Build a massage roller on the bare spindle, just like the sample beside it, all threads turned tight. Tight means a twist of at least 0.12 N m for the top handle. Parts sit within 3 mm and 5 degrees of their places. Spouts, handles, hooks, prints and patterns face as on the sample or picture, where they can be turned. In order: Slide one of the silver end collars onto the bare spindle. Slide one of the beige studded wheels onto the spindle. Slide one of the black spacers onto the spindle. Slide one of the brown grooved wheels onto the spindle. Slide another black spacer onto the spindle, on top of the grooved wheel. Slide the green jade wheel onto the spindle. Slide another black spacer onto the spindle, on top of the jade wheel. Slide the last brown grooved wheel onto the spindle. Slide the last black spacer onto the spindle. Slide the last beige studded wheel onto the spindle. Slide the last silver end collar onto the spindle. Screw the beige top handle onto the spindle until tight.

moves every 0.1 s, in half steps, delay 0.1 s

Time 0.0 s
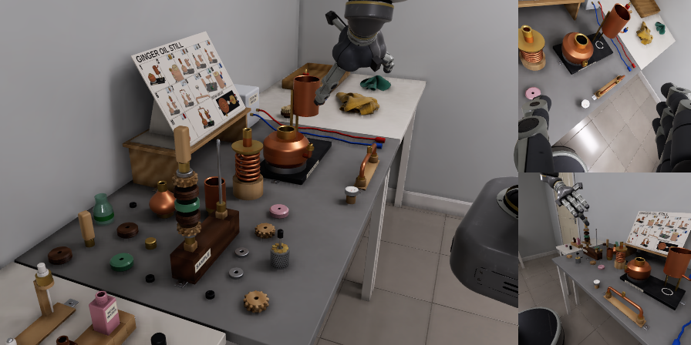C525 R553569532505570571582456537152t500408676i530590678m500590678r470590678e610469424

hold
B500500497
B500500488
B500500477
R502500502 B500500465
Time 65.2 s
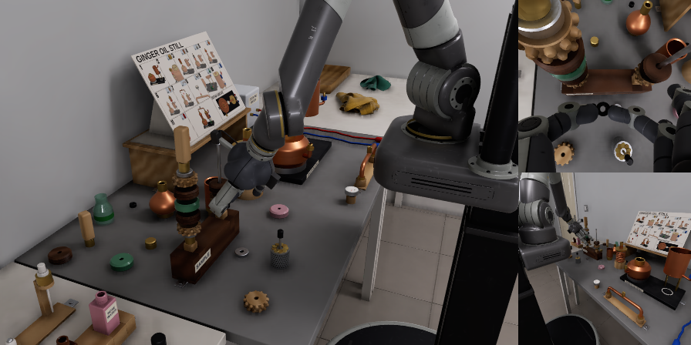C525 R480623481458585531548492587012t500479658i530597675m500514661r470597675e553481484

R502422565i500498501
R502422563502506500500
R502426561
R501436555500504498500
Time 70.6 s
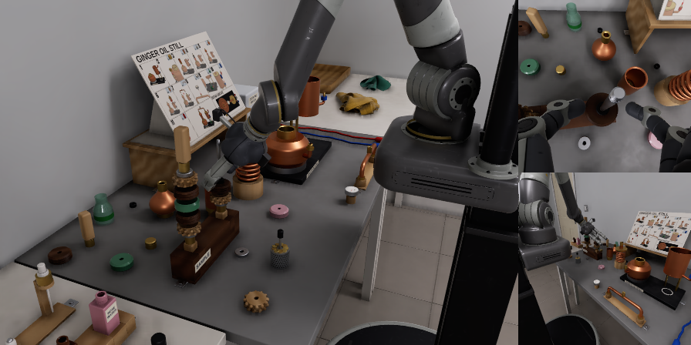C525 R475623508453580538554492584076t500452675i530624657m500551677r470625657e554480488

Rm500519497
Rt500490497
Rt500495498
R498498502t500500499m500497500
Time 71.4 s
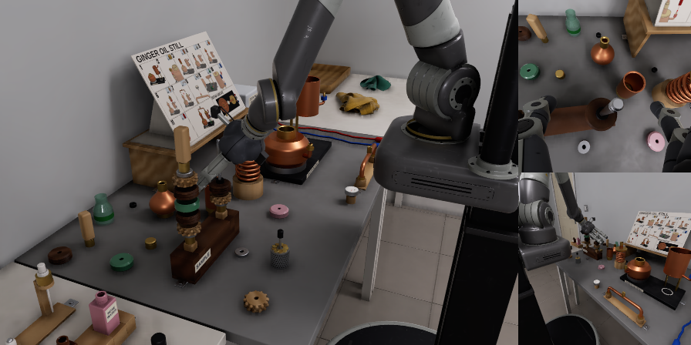C525 R474621509452578540555491583142t500416677i530624657m500581679r470625657e555480487

R443434525515512510500t500507500m500488500
R433428528515516510500t500507500m500487500
R421436524509518509500t500507500m500487500
R410448518503518509500t500508500m500488500
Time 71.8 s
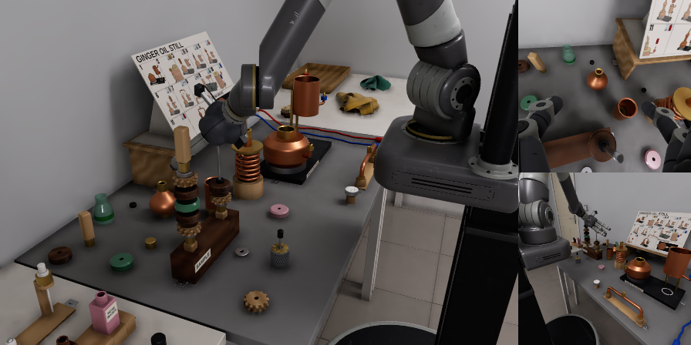C525 R461605515450569552563488577114t500427676i530624657m500564678r470625657e555480487

R402462503499516508500t500508499m500488500
R399472484493512509500t500509499m500488500
R402484468490506511500t500509500m500495500
R408496453490502511500t500510500m500495500
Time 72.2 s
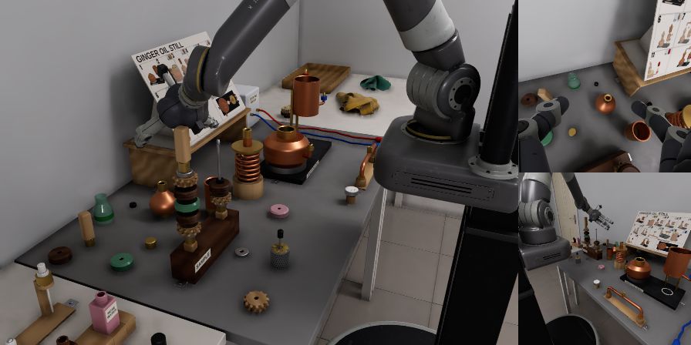C525 R439596515453567557573493568090t500436676i530624657m500549678r470625657e546485486

R416510440491500509500t500510500m500496500
R423524433491500509500t500510500
R438544430491498507500t500511500
R454562430493496503500t500502500i500499501m500495500r500499501
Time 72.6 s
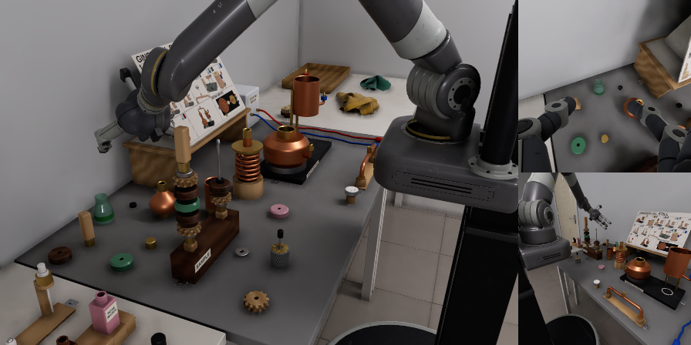C525 R420598502450569553574502567074t500447676i530624657m500544678r470625657e534495482

R472578437498494500500t500502500i500501500m500499500r500499500
R484590445501494496500t500501500m500499500
R497598455501494494500t500505499i500497502m500495499r500498502
R506600462501494494500t500501500i500499501m500501500r500501499e473556463
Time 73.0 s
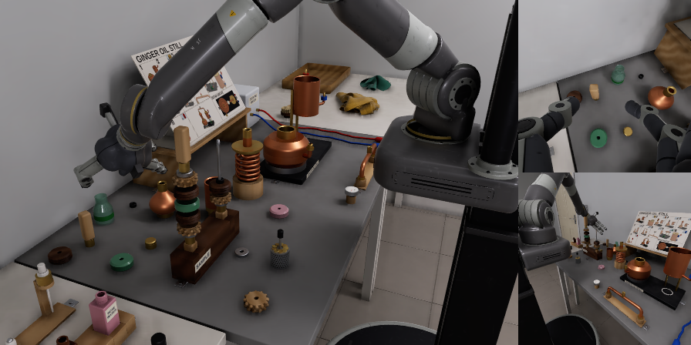C525 R413615488450570550573503568067t500451676i530625656m500541678r470623658e524508476

R513600468501494494500t500503500m500503500
R519600473501494496500i500502499
R516592478501494496500r500501499
R515578484501494496500
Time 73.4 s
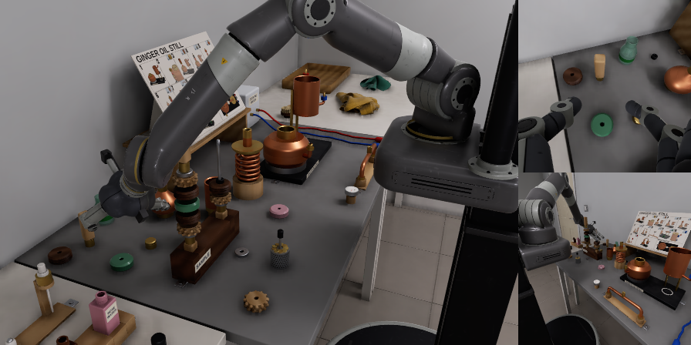C525 R415635481451572549571499571065t500454676i530625657m500542678r470624657e519521468

R512556488
R509536493498498500500
R505516497498498500500i500502498
R502504500
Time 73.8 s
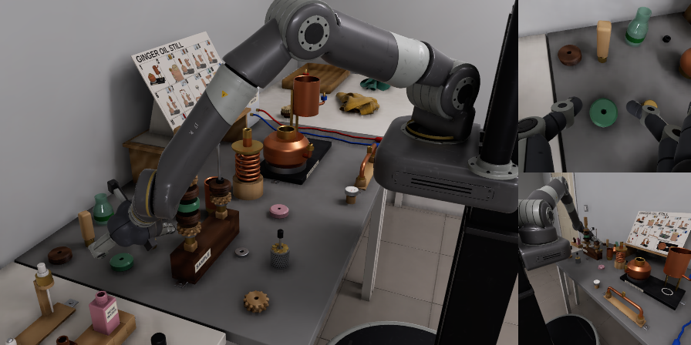C525 R418651478451573548568498573065t500455676i530623658m500543678r470624657e516528465

hold
hold
R499512504
R499524504
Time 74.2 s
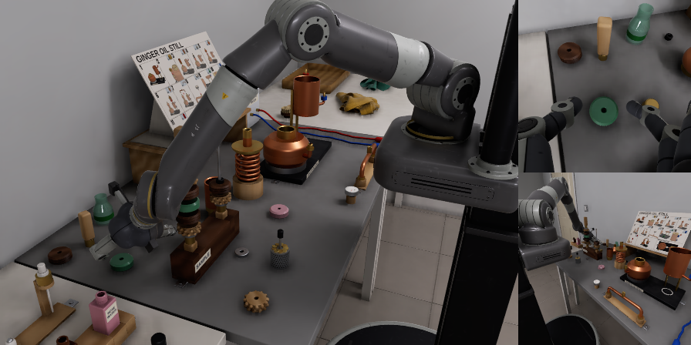C525 R418652478451573547568498574065t500455676i530623659m500543678r470624657e516528465

R499534504
R502534502
R502528502
R500518500t500504500i500502498m500496500
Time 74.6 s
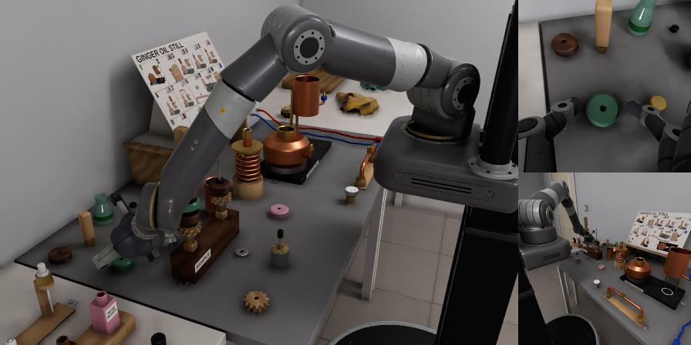C525 R418659479451573547568498574065t500455676i530623659m500543678r470624657e515533464

R500512500t500512500m500488500
R502510500t500512500
R500506500t500507500m500494500
Rt500501499i500502498m500497499r500499501
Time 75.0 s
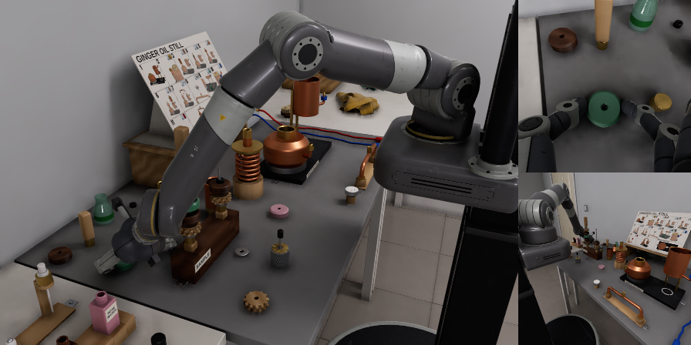C525 R418662479451573547568498574050t500462676i530622659m500535678r470624657e514536463

Rt500505498i500498501m500489497r500497503
Rt500509497i500494505m500482495r500494505
Ri500493506m500484496r500492506
Rt500511498i500494504m500483496r500492506
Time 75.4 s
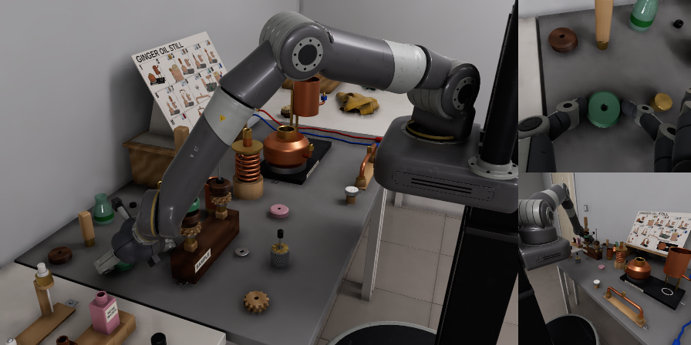C525 R418662479451573547568498574048t500463675i530615666m500534677r470620660e514536463

Ri500495503m500483496r500492506
Ri500495503r500492506
Rt500511498i500493505
Ri500492505r500492505
Ri500496502r500492505
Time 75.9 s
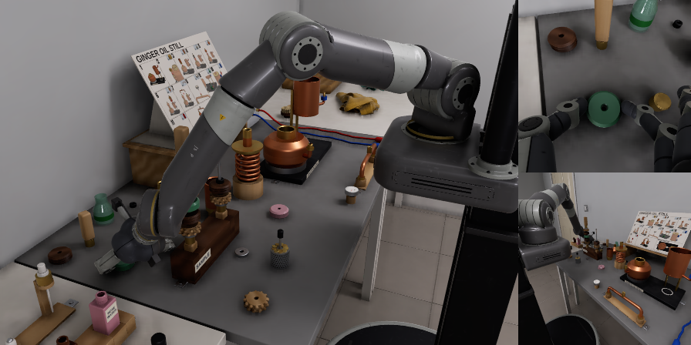C525 R418662479451573548568497574048t500463675i530608670m500534677r470617663e514536463

Ri500501499r500492505
R498500500i500499500r500492505
R498486500i500496502r500492505
R498468500
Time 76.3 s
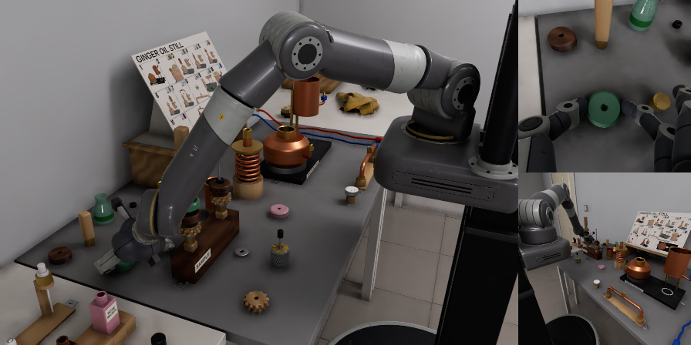C525 R418662479452573548568496574048t500463675i530603673m500534677r470614664e514536464

R495444503498502502500i500496502r500494504
R495424505r500495503
R491406509500504500500i500497501r500495503
R490398511500508500500r500495503
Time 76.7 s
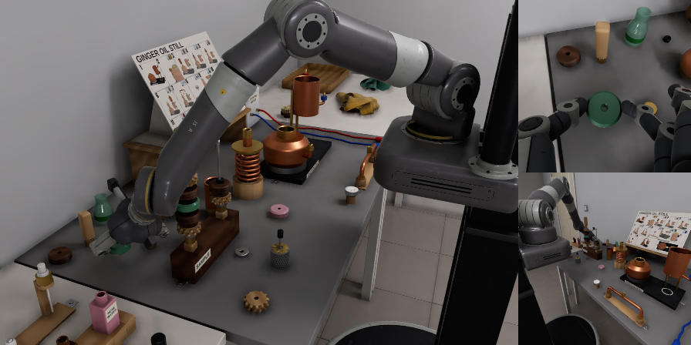C525 R417650479451573547568498573048t500463675i530599675m500534677r470606669e516528466

R488394514500508500500i500497501r500496503e521446523
R487396516500508500500r500496503
R491396521500510500500r500495503
R494398525500510500500r500493503
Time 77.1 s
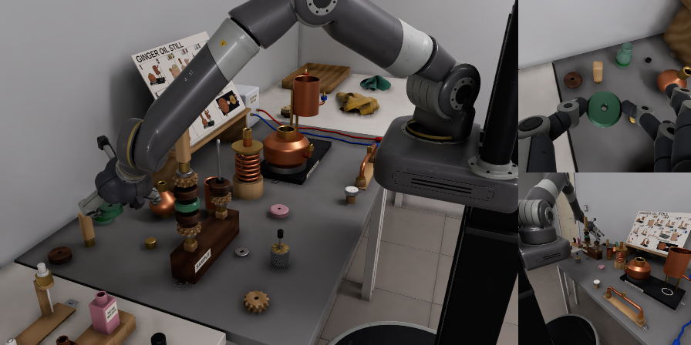C525 R415625482454573550573498569048t500463675i530595676m500534677r470600673e520515472

R502398529500510500500
R511400530500508500500
R525406536500506498500
R538414540
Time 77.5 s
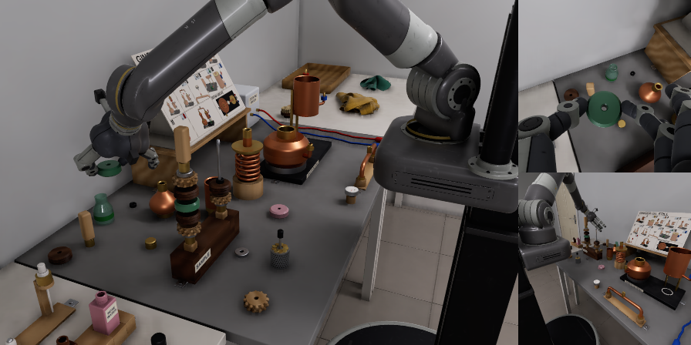C525 R416605488457573553577499564048t500463675i530595676m500534677r470595676e526504479

R556424541500500500500
R573436538500498500500
R586448534500496498500
R593462529500496498500
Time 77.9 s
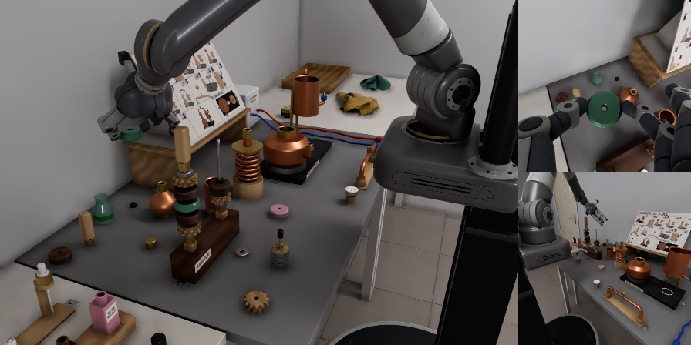C525 R430586498457574552576498565048t500463675i530595676m500534677r470594676e540489486

R600476522500496500500
R603486512500496500500
R605494502502496498500
R606502494502496498500
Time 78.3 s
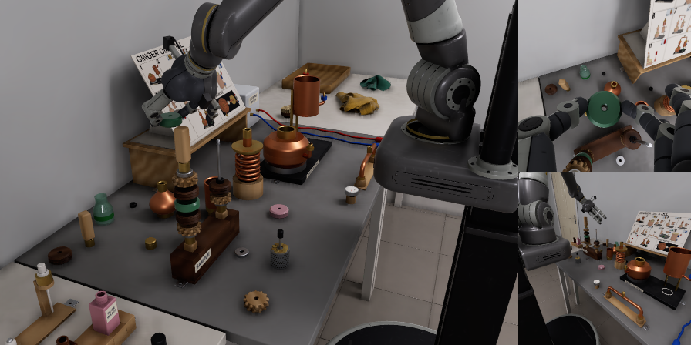C525 R452581502455573550574499568048t500463675i530595676m500534677r470594676e560477492

R605512490500494498500
R601520490500494498500
R587528489502496498500
R568532491500496498500
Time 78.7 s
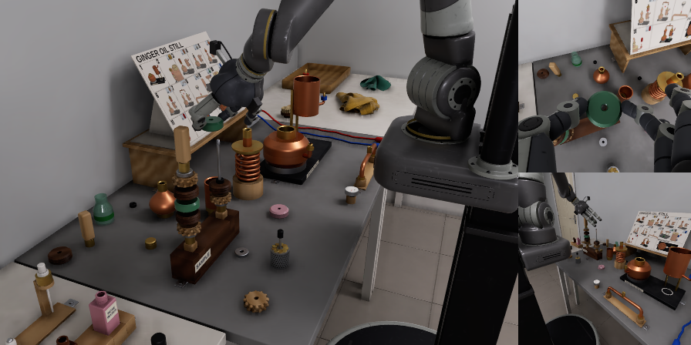C525 R472583501452573549570499571048t500463675i530595676m500534677r470594676e577471495

R546530493500494498500
R529522498
R512512500
R502504498
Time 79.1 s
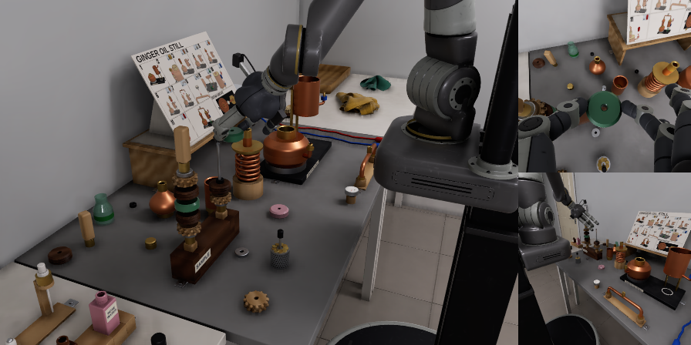C525 R484590500451573548568498574048t500463675i530595676m500534677r470594676e582470496

hold
hold
R490500511
R478500521
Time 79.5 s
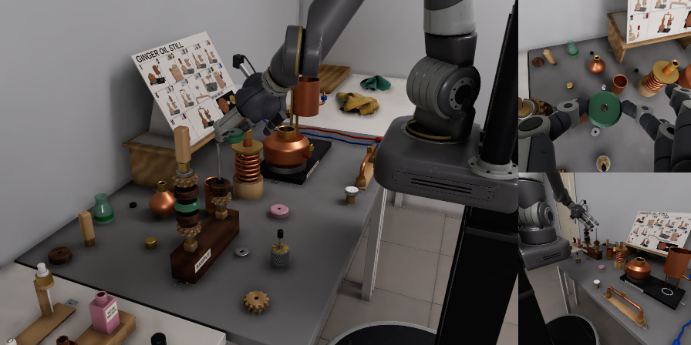C525 R484590500451573548568498573048t500463675i530595676m500534677r470594676e582470496

R469502528498498500500
R467502531
R474506526
R481512517
